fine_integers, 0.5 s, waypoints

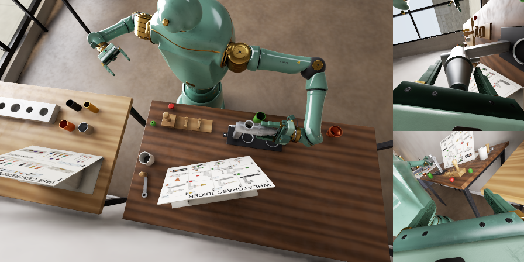R 280 -364 98, 37 91 -18, 89 -41 -21, 110. L 349 458 160, 27 -96 -1, 39 12 -91, 73. Base. Camera 668 333 949, -24 -17 -96, -42 91 -5
27962,-36410,9771,-17158,-9019,-12344,11000,34943,45783,16047,1374,19375,-18118,7271,0,0,0

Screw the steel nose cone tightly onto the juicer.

27958,-36420,9761,-17156,-9016,-12341,11000,34957,45706,16035,-11662,21717,-23982,7271,-1,0,2
